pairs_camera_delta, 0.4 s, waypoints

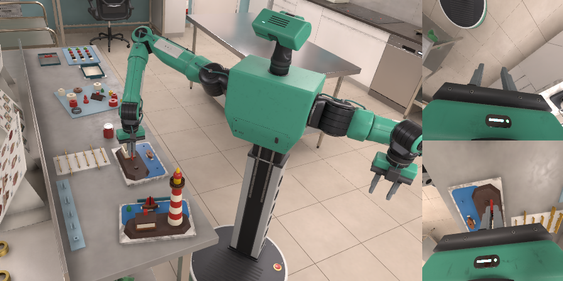R -349 54 1529, -10 83 55, -88 19 -43, 5. L 514 157 1058, -11 81 57, 88 35 -33, 40. Base. Camera 1085, 10 -82 -56

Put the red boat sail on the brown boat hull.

R: position x=+45 y=-53 z=+122 rotation rx=+0.2 ry=+0.1 rz=-0.3 grip=-5 | L: position x=+0 y=+0 z=+0 rotation rx=-0.1 ry=+0.0 rz=+0.0 | base forward=+0 left=+0 turn_left=+0.0
